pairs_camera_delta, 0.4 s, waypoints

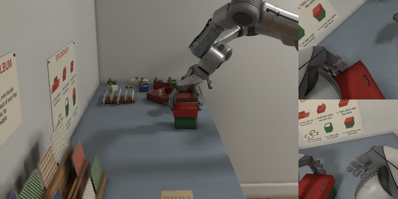R 212 -62 1951, -9 82 -57, -99 -1 15, 95, tips 10 -4 134, 25 107 136, 6 107 136, -12 107 131. L 151 31 1837, 2 97 25, 99 1 -14, 92, tips 10 5 134, 25 -102 136, 7 -103 136, -11 -103 131. Base. Camera 591, -3 -97 -26

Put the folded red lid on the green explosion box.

R: thumb thumb_x=+0 thumb_y=+0 thumb_z=+0 index index_x=+0 index_y=+0 index_z=+0 middle middle_x=+0 middle_y=+0 middle_z=+0 ring ring_x=+0 ring_y=+0 ring_z=+0 | L: position x=-1 y=+6 z=+2 grip=-15 thumb thumb_x=-4 thumb_y=-14 thumb_z=+1 index index_x=+0 index_y=+9 index_z=+1 middle middle_x=+0 middle_y=+3 middle_z=+0 ring ring_x=+0 ring_y=+2 ring_z=+0 | base forward=+0 left=+0 turn_left=+0.0
